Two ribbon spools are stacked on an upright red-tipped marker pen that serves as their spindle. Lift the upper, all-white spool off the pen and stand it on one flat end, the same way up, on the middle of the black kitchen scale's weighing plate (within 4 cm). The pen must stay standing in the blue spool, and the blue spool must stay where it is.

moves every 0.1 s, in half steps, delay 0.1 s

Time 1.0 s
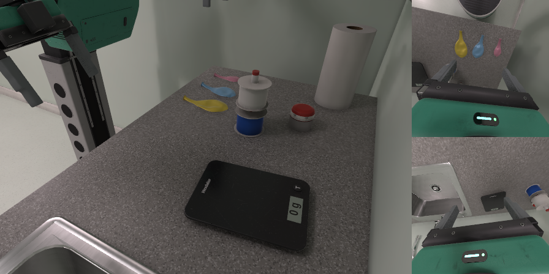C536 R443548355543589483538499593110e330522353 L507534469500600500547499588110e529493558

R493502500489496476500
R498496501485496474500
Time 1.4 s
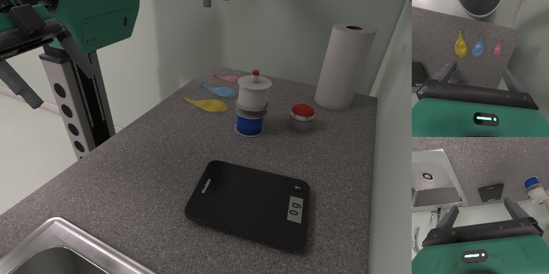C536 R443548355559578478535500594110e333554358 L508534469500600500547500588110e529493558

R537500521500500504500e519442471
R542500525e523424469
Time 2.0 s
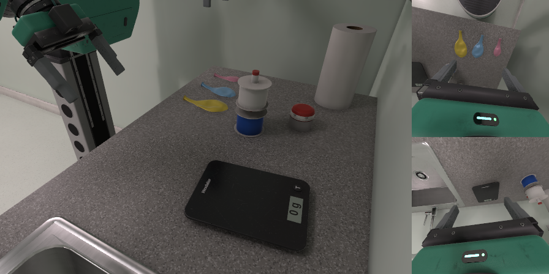C536 R455549362555581479536500593110e342544351 L508534469500600501547499588110e529493558

R574504545503500505500e637556495
R584504553503502508500e640530495
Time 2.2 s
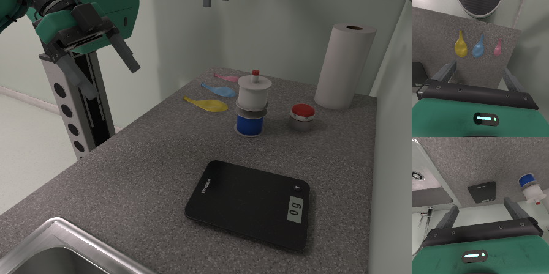C536 R465550367553582480536500593110e362554349 L508534469500600501547499588110e529493558

R590504558504502509500e634498494 L498498504
R592502557504502509500e621476496
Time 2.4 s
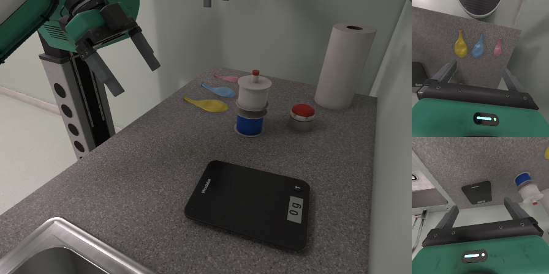C536 R474550372550584480537500593110e376554349 L508534469500600501547499588110e529493558

R591504556504502509500e612464499
R590502554503502508500e611470509
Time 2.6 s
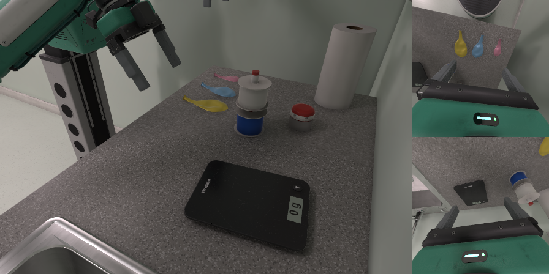C536 R484551378547586481537500593110e388550349 L508534469500600501547499588110e529493558

R590502554504502507500e609472518
R591504556505500508500e605472523
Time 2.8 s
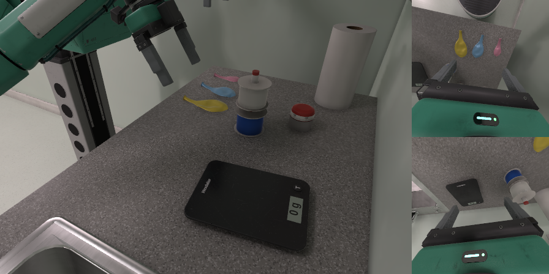C536 R494551383544588481538500592110e400548350 L508534469500600501547499588110e529493558

R592504555505500508500e600462526
R592504555504502507500e597464532
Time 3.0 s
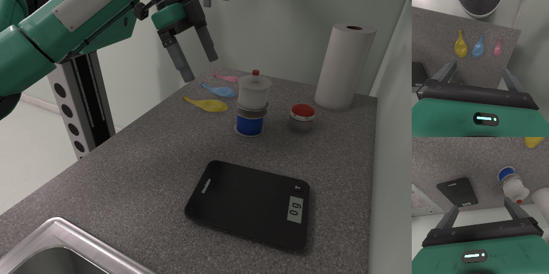C536 R501552388541589483538500593110e405546351 L508534469500600501547499588110e529493558

R591504556504502507500
R591504556504500507500
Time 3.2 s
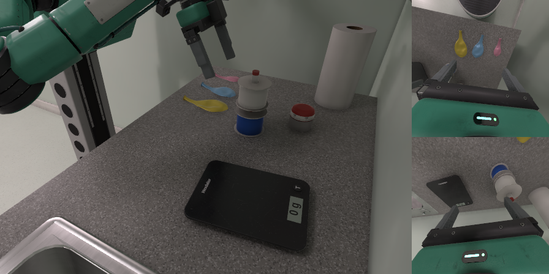C536 R513552395538591483539501592110e421540357 L508534469500600501547499588110e529493558

R589506552503500505500
R584508548502502503500
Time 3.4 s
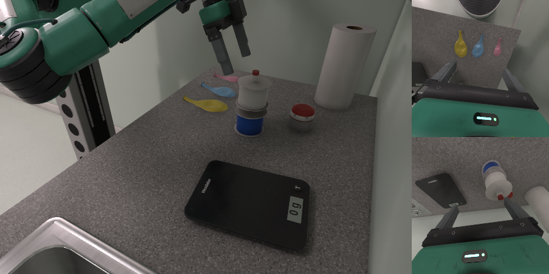C536 R520553399536592484539501592110e426540360 L508534469500600500547500588110e529493558

R565512539
R543516527503500501500
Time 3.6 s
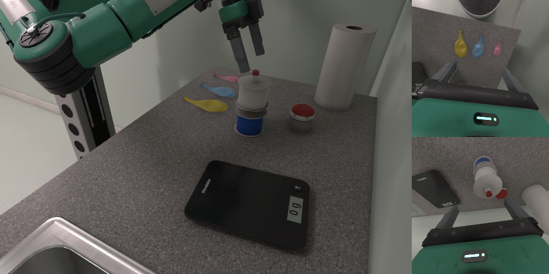C536 R530554405534593484540501592110e437538368 L508535469500600500547500588110e529493558

R520514513
R505508504
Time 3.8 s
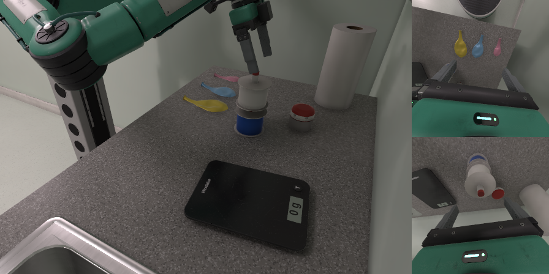C536 R533556406534593485540501592110e439538370 L508534469500600500547500588110e529493558

hold
hold
